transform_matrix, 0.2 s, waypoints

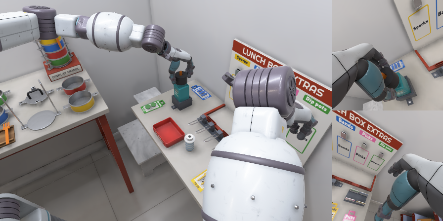R 713 -131 1100, 0 0 -100, 100 0 0, 119, tips 21 -14 152, 30 130 154, 6 130 155. L 699 416 953, -1 1 -100, -97 -22 1, 63, tips 21 -16 153, 30 -100 155, 6 -100 155. Base. Camera 348 -366 1576, 23 68 -70, 92 -38 -7
right matrix: 0.000 1.000 0.000 0.713 1.000 0.000 0.000 -0.131 0.000 0.000 -1.000 1.100; gripper: 0.119; thumb: 0.021 -0.014 0.152; index: 0.030 0.130 0.154; middle: 0.006 0.130 0.155
left matrix: 0.224 -0.974 -0.013 0.699 -0.974 -0.224 0.010 0.416 -0.013 0.011 -1.000 0.953; gripper: 0.063; thumb: 0.021 -0.016 0.153; index: 0.030 -0.100 0.155; middle: 0.006 -0.100 0.155
base: 0.000 0.000 0.000

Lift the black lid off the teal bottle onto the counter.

left matrix: -0.095 -0.995 -0.004 0.698 -0.995 0.095 -0.004 0.416 0.004 0.003 -1.000 0.954
